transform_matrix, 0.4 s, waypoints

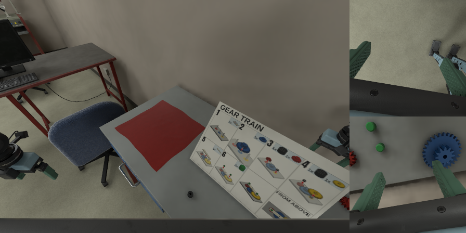R 395 -564 918, 0 0 -100, 71 71 0, 75. L 334 493 909, -1 0 -100, 0 -100 0, 110. Base. Head 0 45. Camera 116 0 1429, 71 0 -71, 0 -100 0
right matrix: -0.705 0.709 -0.003 0.395 0.709 0.705 -0.002 -0.564 0.001 -0.004 -1.000 0.918; gripper: 0.075
left matrix: 1.000 0.000 -0.006 0.334 0.000 -1.000 0.005 0.493 -0.006 -0.005 -1.000 0.909; gripper: 0.110
base: 0.000 0.000 0.000
head: 0.001 0.787

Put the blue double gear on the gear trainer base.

right matrix: -0.717 0.697 0.000 0.462 0.697 0.717 -0.002 -0.521 -0.002 -0.001 -1.000 0.898
left matrix: 1.000 0.000 -0.006 0.334 0.000 -1.000 0.004 0.494 -0.006 -0.004 -1.000 0.909
